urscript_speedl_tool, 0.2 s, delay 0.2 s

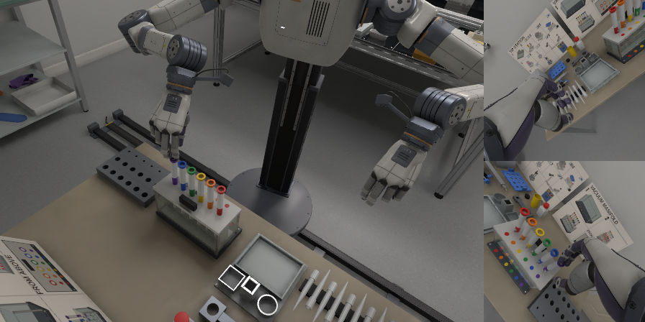R -110 563 593, -4 100 2, -24 1 -97, 28, tips 15 25 125, 24 68 126, 7 69 125, -10 40 66, -21 39 59. L 344 551 472, 0 100 0, 67 0 74, 16, tips 15 -31 124, 24 -62 125, 7 -63 125, -10 -40 66, -21 -39 59. Camera 1593, 6 71 70, 100 -9 0

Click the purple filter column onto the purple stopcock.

speedl(in_tool([0.000, 0.000, 0.000, 0.00, 0.00, 0.00]), a=5) # right
rq_move(180) # right
set_thumb([0.000, 0.000, 0.000]) # right
set_index([0.001, -0.018, -0.005]) # right
set_middle([0.000, 0.000, 0.000]) # right
set_ring([0.000, 0.000, 0.000]) # right
set_little([0.000, 0.000, 0.000]) # right
speedl(in_tool([0.000, 0.000, 0.000, 0.00, 0.00, 0.00]), a=5) # left
rq_move(213) # left
set_thumb([0.000, 0.000, 0.000]) # left
set_index([0.000, 0.000, 0.000]) # left
set_middle([0.000, 0.000, 0.000]) # left
set_ring([0.000, 0.000, 0.000]) # left
set_little([0.000, 0.000, 0.000]) # left
